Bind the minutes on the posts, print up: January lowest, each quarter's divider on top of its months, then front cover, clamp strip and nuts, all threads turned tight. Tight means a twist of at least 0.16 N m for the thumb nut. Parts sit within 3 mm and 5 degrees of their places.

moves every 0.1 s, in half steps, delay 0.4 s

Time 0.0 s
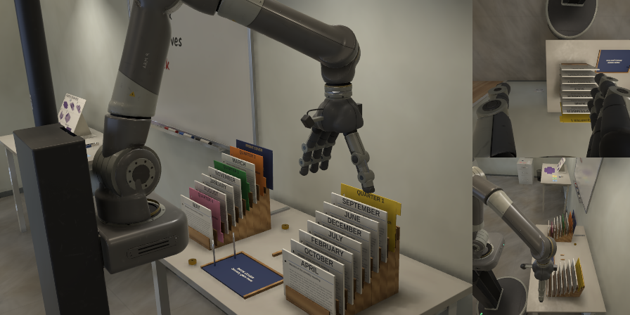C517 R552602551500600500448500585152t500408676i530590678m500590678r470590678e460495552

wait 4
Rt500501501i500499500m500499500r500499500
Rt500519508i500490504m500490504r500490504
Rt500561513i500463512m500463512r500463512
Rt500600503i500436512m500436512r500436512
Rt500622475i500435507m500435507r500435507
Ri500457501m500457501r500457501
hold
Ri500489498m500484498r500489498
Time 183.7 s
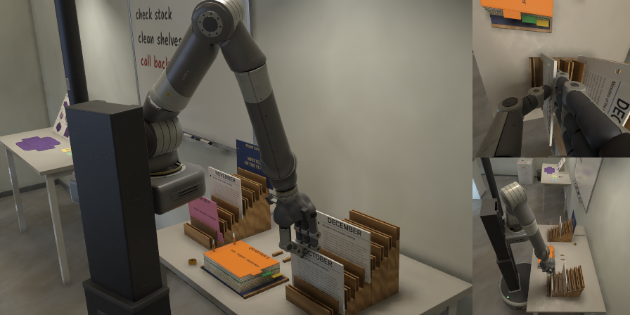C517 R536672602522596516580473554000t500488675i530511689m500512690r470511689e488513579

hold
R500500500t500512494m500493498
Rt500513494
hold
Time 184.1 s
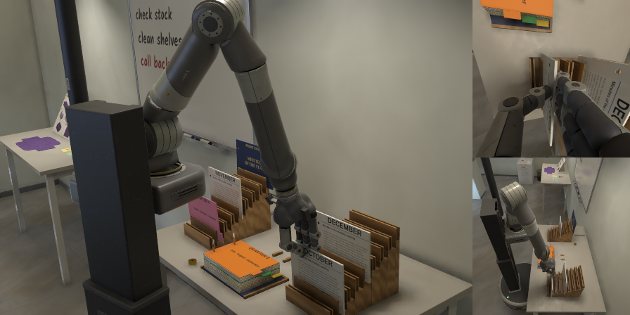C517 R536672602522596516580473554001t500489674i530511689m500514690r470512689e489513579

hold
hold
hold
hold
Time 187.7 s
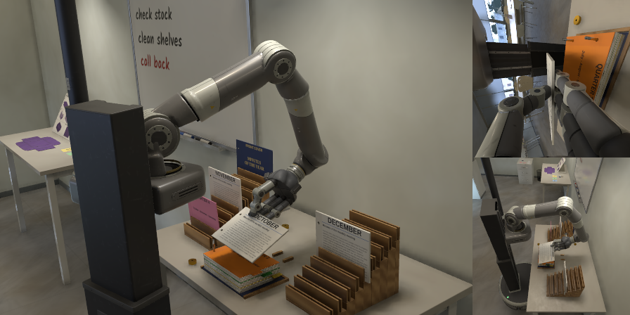C517 R504667656427547450539588527000t500490674i530510689m500512690r470514690e523552648

R495532505
R498516500
hold
hold
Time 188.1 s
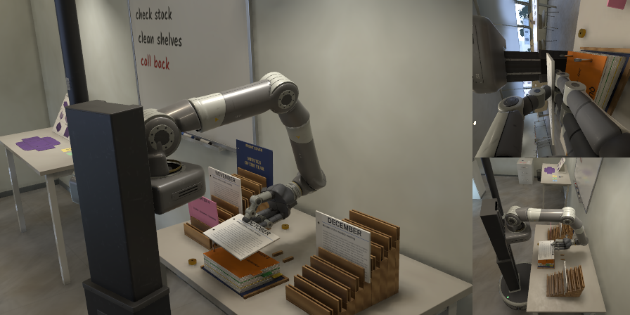C517 R499677665421526445521597515000t500490674i530510689m500512690r470514690e525575660

hold
hold
Rt500508496
Rt500510495
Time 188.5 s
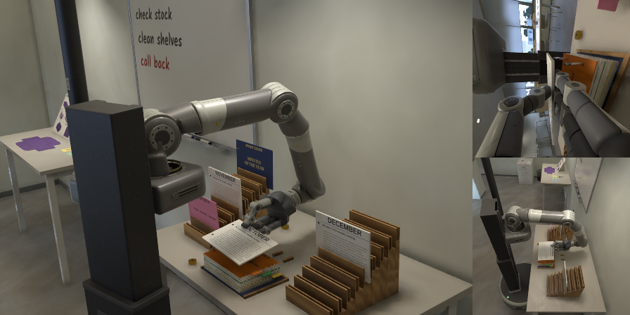C517 R498682666420524445519597514000t500490674i530510689m500512690r470514690e525581661

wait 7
R500504502494500503500
R498510502489500505500
R498512502487498504500
R500512502487498504500
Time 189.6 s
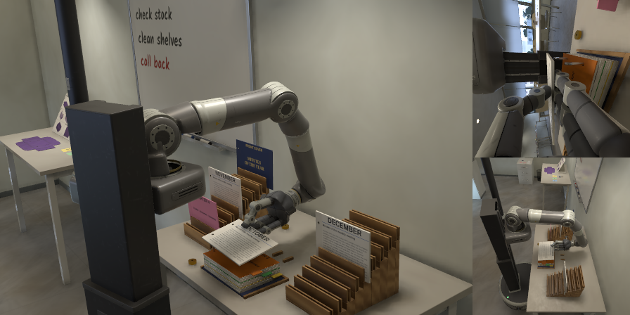C517 R498682666420524445520597514000t500489674i530510689m500512689r470514690e525581661

R498514502487498504500
R498516502489500505500
R498516500
R500514500
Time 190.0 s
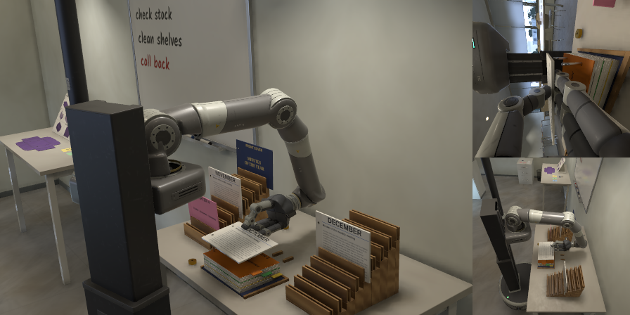C517 R498683666420518443517598507000t500489674i530510689m500512689r470514690e524586664

R502510502
R506508503
R502508500
R498506500
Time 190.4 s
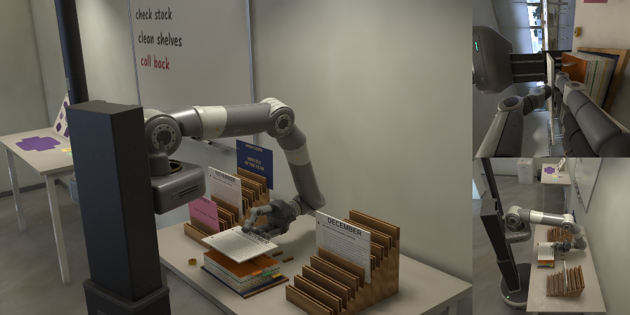C517 R497687667420512442514599502000t500489674i530510689m500512689r470514690e522593666

R498504500
hold
hold
hold
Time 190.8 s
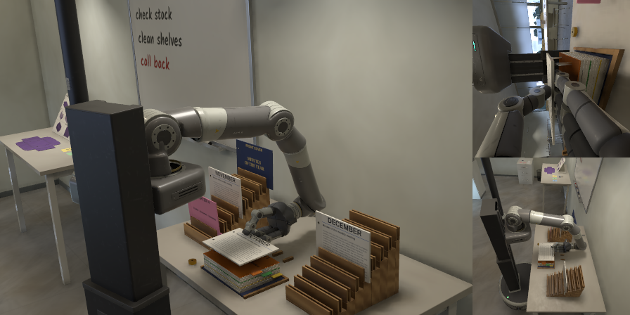C517 R498689667420513442514599502000t500489674i530510689m500512689r470514690e522596667

R498504498502498496500e505492491
R498510498505498491500
R500512498507500489500
R498512498507500491500
hold
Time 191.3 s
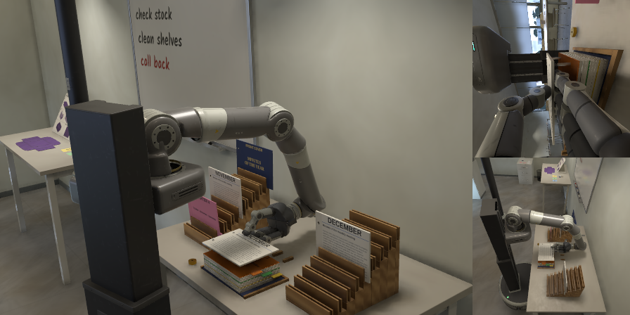C517 R498689667420513442514599502000t500489674i530510689m500512689r470514690e521596667

R500502500500500498500
R500500500
hold
R502498500
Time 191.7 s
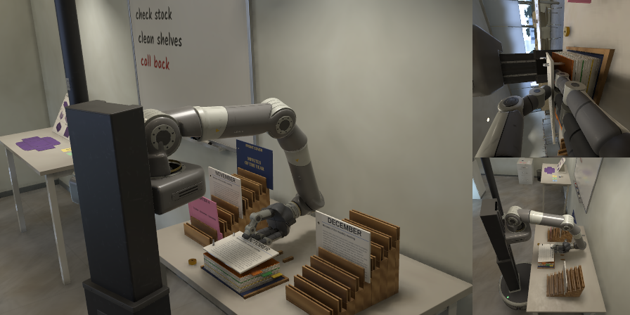C517 R498692667421521442521597507000t500489674i530509689m500512689r470514690e523593664

R516500498t500506497m500494499
R533500496
R545498493
R549498494
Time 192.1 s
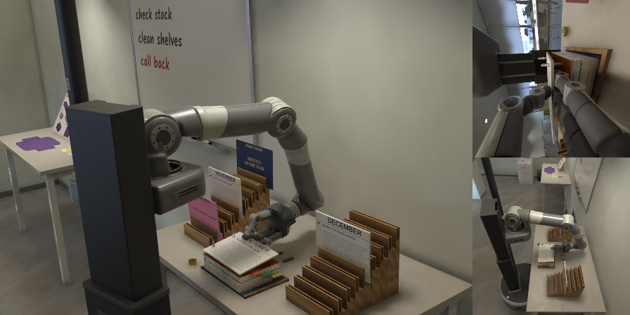C517 R498692667421522442522597507000t500489674i530510689m500512689r470514690e523593664

R549498494
R543492495500498498500
R529470495502498496500
R518446498507500493500
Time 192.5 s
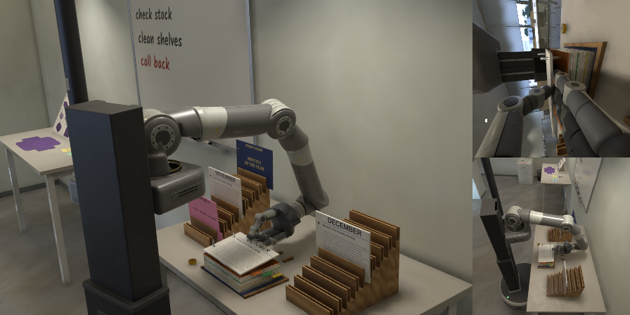C517 R503692666421522442522597507000t500489675i530509689m500512690r470514690e523594664

R507426505512500485500
R498412514514498482500e503370472
R489414525517498478500e491366471
R479426536519500474500
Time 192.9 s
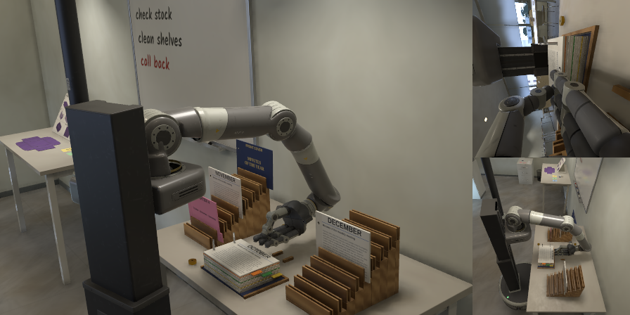C517 R512691665422523442523597508000t500493673i530506688m500509689r470510689e523594664

R475434543520500472500
R474438545522500472500
R472442547522500472500
R472446547521500474500
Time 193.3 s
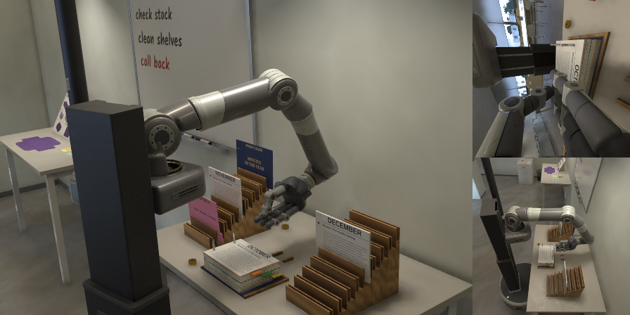C517 R512672668427541445536591519000t500493673i530506688m500509689r470509689e524567658

R470452549521498474500
R468456550522500472500
R467458554522500472500
R465462554522500472500
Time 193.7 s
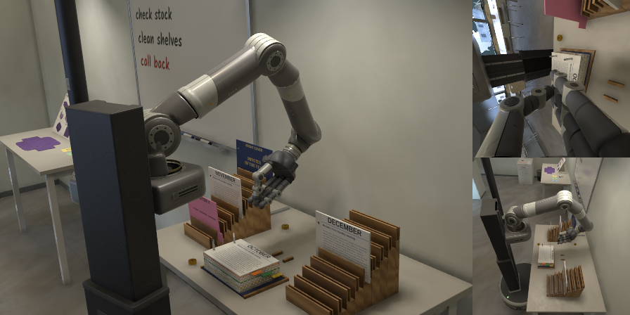C517 R507659678439564453555577533000t500493673i530506688m500509689r470509689e515541654

R463468556522500472500e441442485
R462472560522500472500
R460476562522498472500
R458480563521498474500
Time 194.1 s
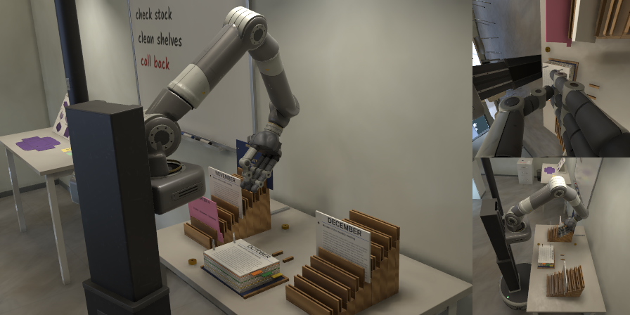C517 R501650688452580463568560543000t500493673i530506688m500509689r470509689e502523651

R456486565521500474500
R456490565521500474500
R456494565522500472500
R455498569522500472500
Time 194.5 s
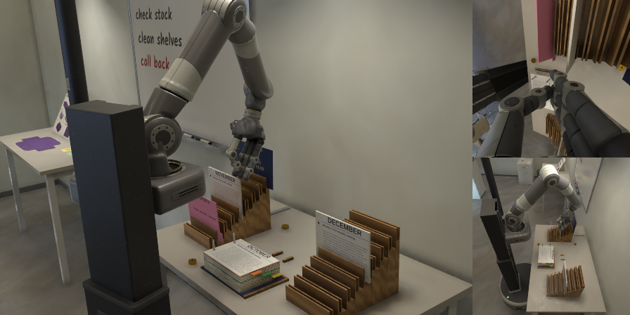C517 R492643703474594479578533552000t500493673i530506688m500509689r470509689e488511649

R455500569520498472500
R456502567519498474500
R458506563521498476500
R461510556519500478500
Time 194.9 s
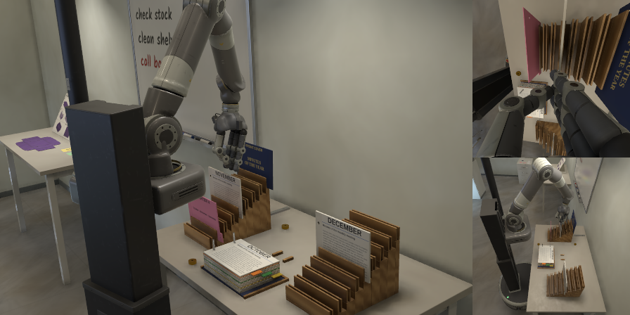C517 R483641718494600494583508556000t500493673i530506688m500509689r470509689e475505651

R473514541512500483500e468508530
R485516526507500489500e483508524
R497510512505500495500
R500504502
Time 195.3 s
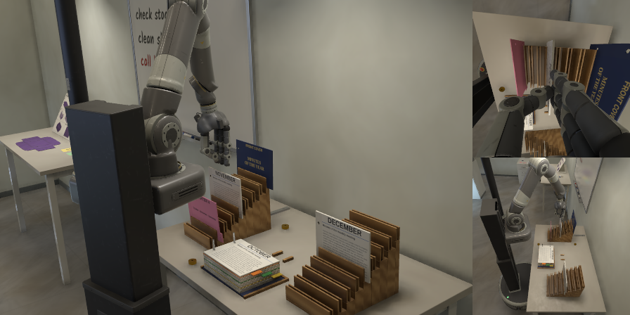C517 R474642732512599507582487556000t500493673i530506688m500509689r470509689e463504658

hold
hold
Rt500495501
hold
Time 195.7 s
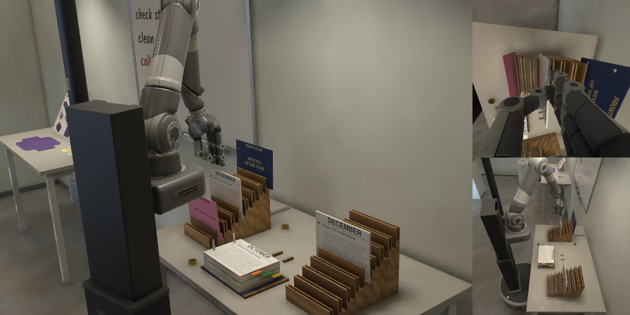C517 R469645741522596515579473555000t500493673i530506688m500509689r470509689e458505663

Rt500495501
Rt500495501
Rt500495501
Rt500495501
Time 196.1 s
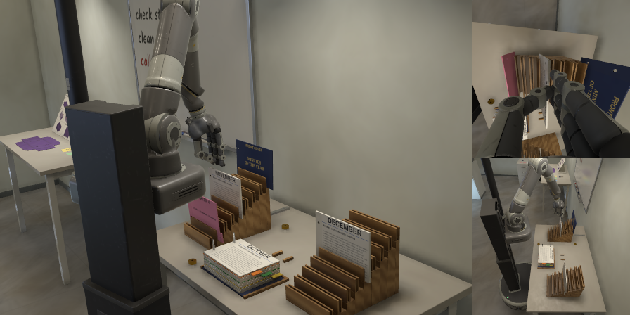C517 R469645741523596515579473555000t500492673i530506688m500509689r470509689e458505663

Rt500495501
Rt500495501
Rt500495501
Rt500495501
